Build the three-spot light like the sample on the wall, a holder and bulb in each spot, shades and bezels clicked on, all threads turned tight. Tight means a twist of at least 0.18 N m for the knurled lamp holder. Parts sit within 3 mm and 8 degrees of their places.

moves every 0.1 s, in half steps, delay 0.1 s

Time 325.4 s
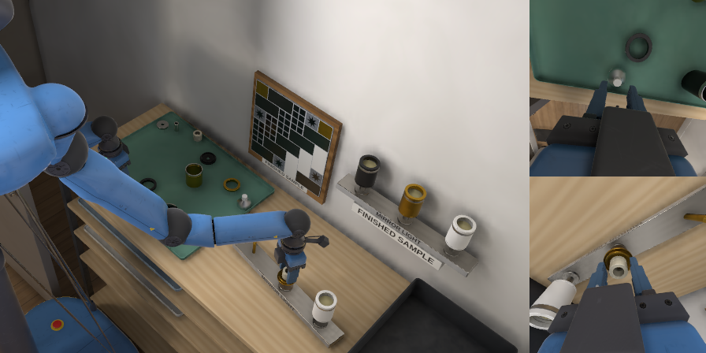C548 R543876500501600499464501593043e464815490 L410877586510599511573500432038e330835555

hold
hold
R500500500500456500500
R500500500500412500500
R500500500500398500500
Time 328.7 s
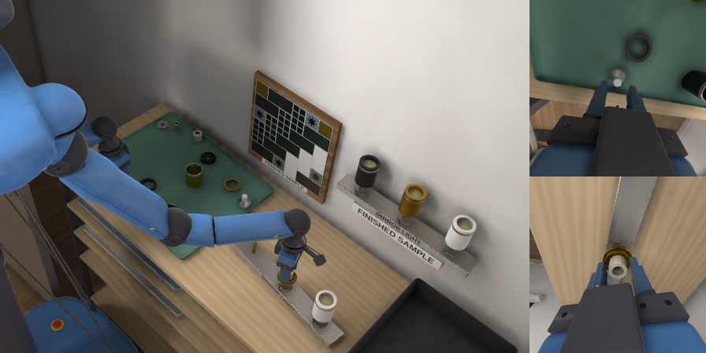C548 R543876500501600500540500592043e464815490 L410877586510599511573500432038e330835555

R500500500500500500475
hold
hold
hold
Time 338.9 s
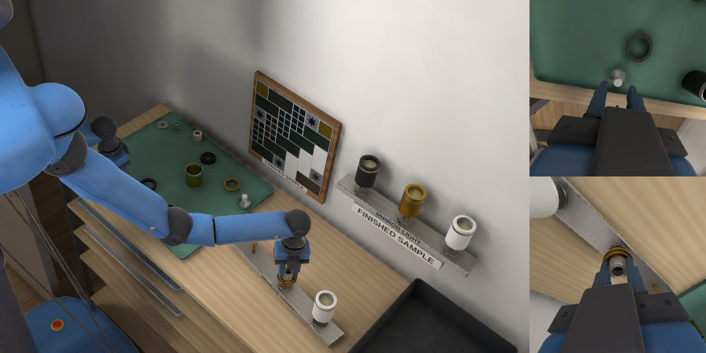C548 R543877500500600500400500498030e464815490 L410877586510599511573500432038e330835555

hold
hold
R501508498499514497500
R501508498499526497500
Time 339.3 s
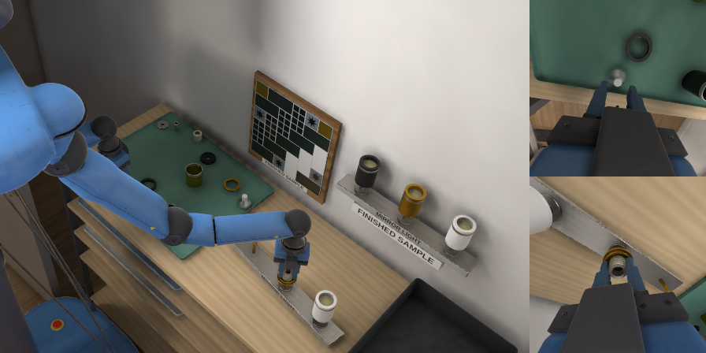C548 R543877500500600500400500507030e464815490 L410877586510599511573500432038e330835555

R501508498499520497500
hold
R501508498499504497500
hold
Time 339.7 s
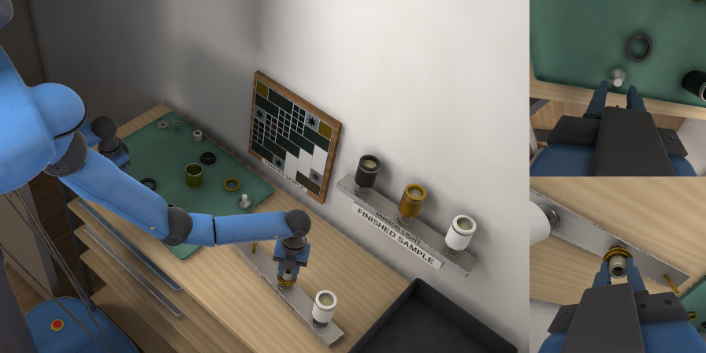C548 R543877500500600500402500519030e464815490 L410877586510599511573500432038e330835555

hold
R501504498499500497500
R501500498499500497516
hold
R501498498
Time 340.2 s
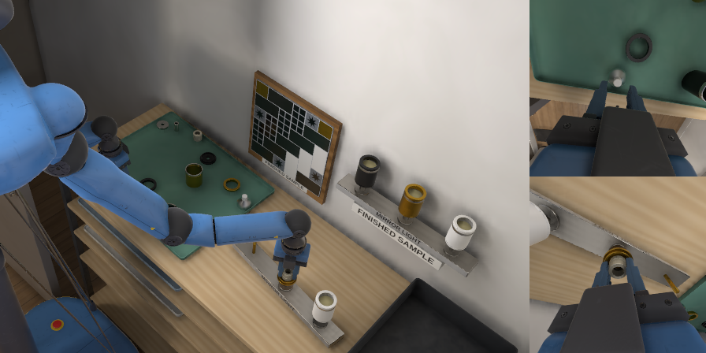C548 R543877500500600500402500519031e464815490 L410877586510599511573500432038e330835555

hold
R498498499500492500500
R500500500500460500500
R500500500500426500500
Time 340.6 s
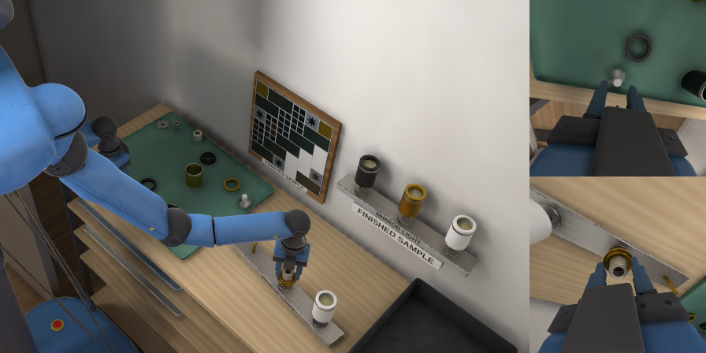C548 R543877500500600500401500513046e464815489 L410877586510599511573500432038e330835555

R500500500500410500500
R500500500500414500500
R500500500500446500500
hold
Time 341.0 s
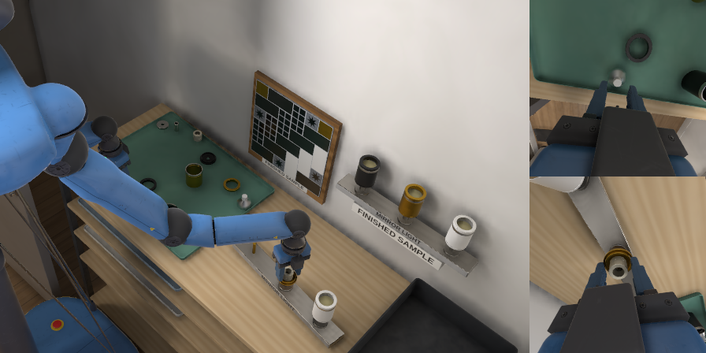C548 R543877500501600500411500454046e464815489 L410877586510599511573500432038e330835555

hold
hold
R500498500500500500500 L500514500
L500528500
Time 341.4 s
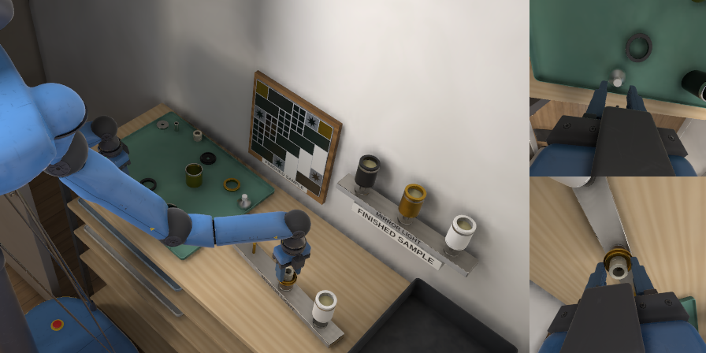C548 R543877500500600500413500451046e464815489 L410877586510599511573500432038e330835555

L500540500
L500544500
L498536499
L498522499
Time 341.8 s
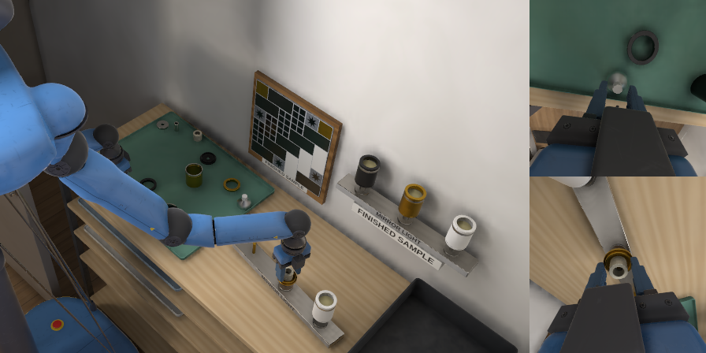C548 R543877500501600500413500450046e464815489 L410886586510599511573500432038e329835555

L500510500
hold
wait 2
L497500501500500500475
hold
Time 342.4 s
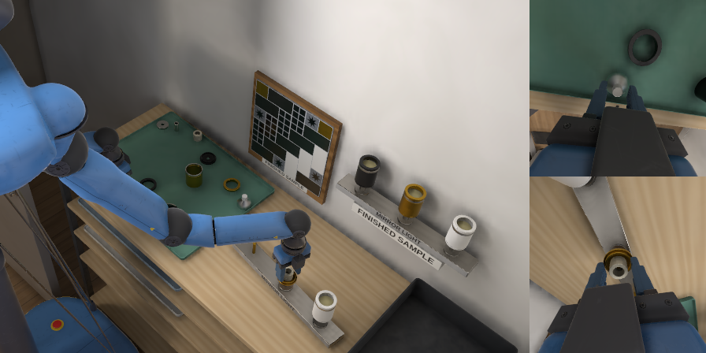C548 R543877500500600500413500451046e464815489 L410888586510599511573500432038e328835555

L500500500
hold
hold
hold
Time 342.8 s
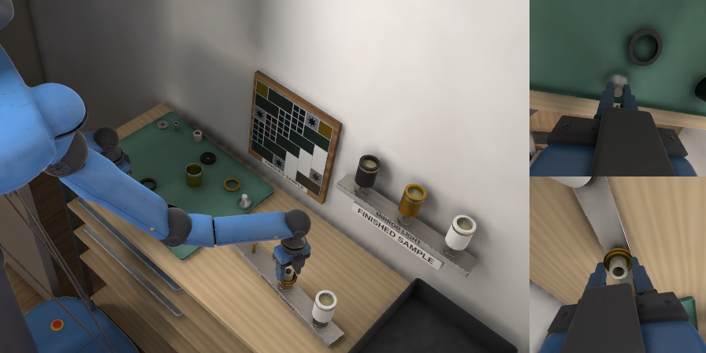C548 R543877500500600500413500451046e464815489 L410888586510599511573500432017e328835555

L500498500500500500495
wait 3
R500488500 L500490500499500497500
R497474501501498498500 L501480498496500495500
R491466511508494498500 L506476499490500489500
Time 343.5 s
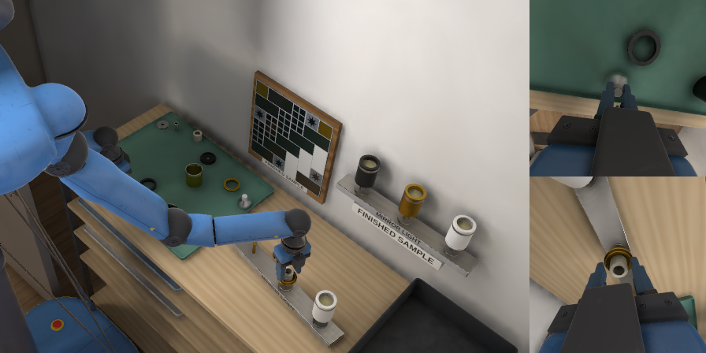C548 R544875500501600500413501450046e464815489 L410887586511599510573499432017e328835555

R482464521516488498500 L510474499484500480500
R468472534521482497500 L515472503478500474500
R456482546527480496500 L520472506475500472500
R451490554529478495500 L525474509475500472500
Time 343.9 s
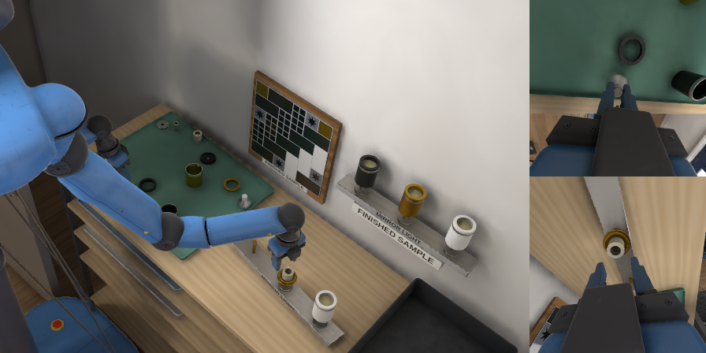C548 R538868506503599513419510442046e459819488 L413881586526596497572478434017e326835554

R450494556529478495500 L527476510475500472500
R449496557528478497500 L528478511475500472500
R447496556528478497524 L528478511477500473500
R447494556529478495500 L528478511477500473500
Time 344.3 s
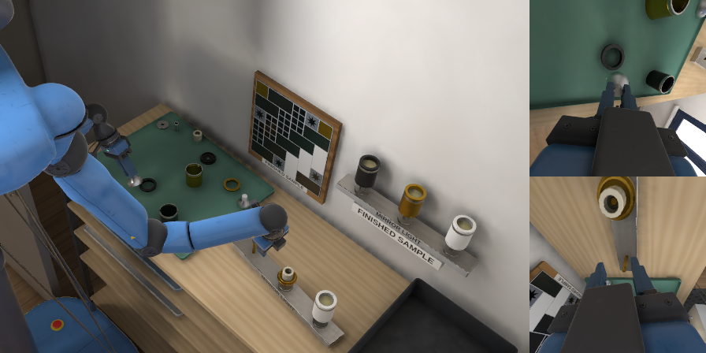C548 R527867518502594535430526433046e449825488 L419876589545587479564452440017e327835554

R447494556529478495500 L528478511475500472500
R448494555529476495500 L527476513475500472500
R447492554529476495500 L527476513475500472500
R447492554529478495500 L527478513475500472500
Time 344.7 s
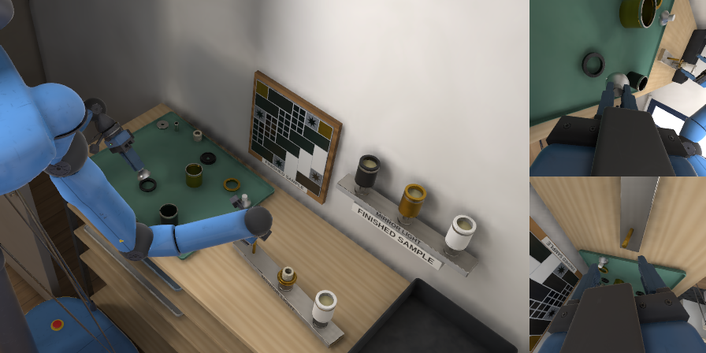C548 R516866531498584554444544430070e440829487 L425871591562570464552429452017e330835557

R447494554530478498500 L526476515475500472500
R447492554530478498500 L525476513475500472500
R445492553529478495500 L526474515475500472500
R445492553529478495500 L525474513475498472500
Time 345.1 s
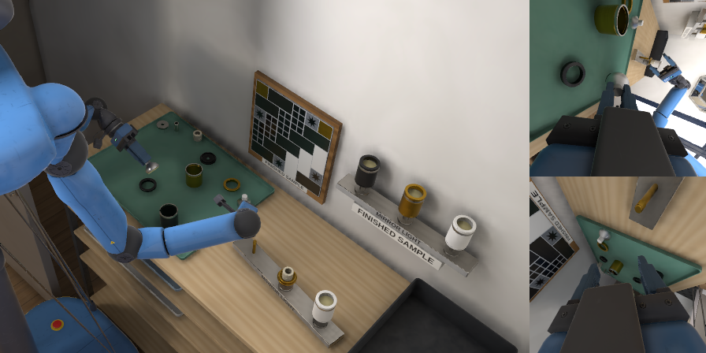C548 R504864543490570571457561433070e432832487 L431866594574547452535412467017e334835562

R445490553529478495500 L524474515477498473500
R445492553529478495500 L524476515477500473500
R446492551529478495500 L525474516475500472500
R444492550528476497500 L522476514476500475500
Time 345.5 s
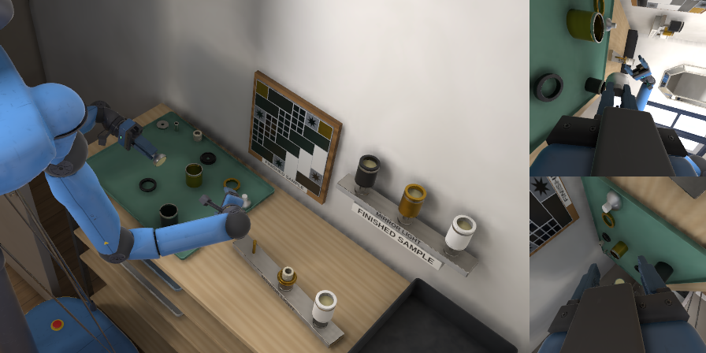C548 R492862555480554582471576442070e427833487 L437860597582521446516402485017e338834567

R444490550529476495500 L519480512479500477500
R444490550529478495500 L512484510486500484500
R443490549529478495500 L507490507492500490500
R444490547529478495500 L503496502496500495500
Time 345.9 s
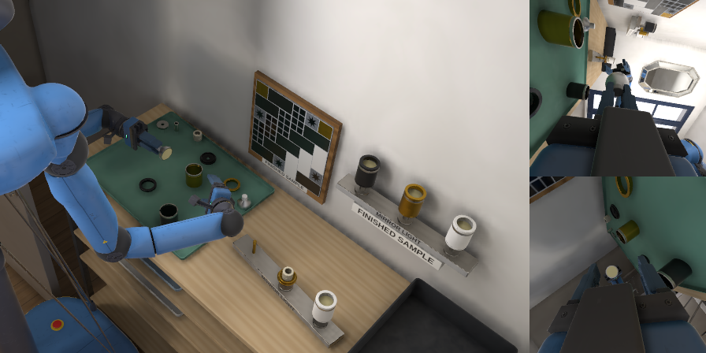C548 R480860566467536587483589457070e424834488 L440856600583502445501400499017e342832573

R444490547528478497500
R445490548528478497500
R446492546529478495500
R445492545529478495500
